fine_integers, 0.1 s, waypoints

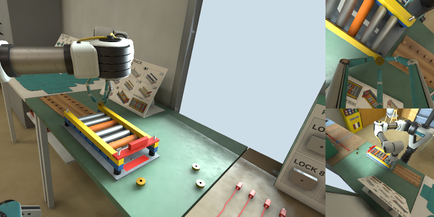R 524 -1 102, 0 0 -100, -26 97 0, 42, tips 0 -28 199, 24 14 199, -24 14 199. Base. Camera 195 -814 453, 62 68 -38, 77 -61 16
52376,-96,10151,4108,-31132,-44,4232,0,-2796,19941,2369,1355,19936,-2370,1380,19937,0,0,0

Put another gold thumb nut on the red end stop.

54318,-6141,11940,11030,-29392,-72,4512,0,-2909,19932,2483,1442,19924,-2537,1450,19923,18,59,-1
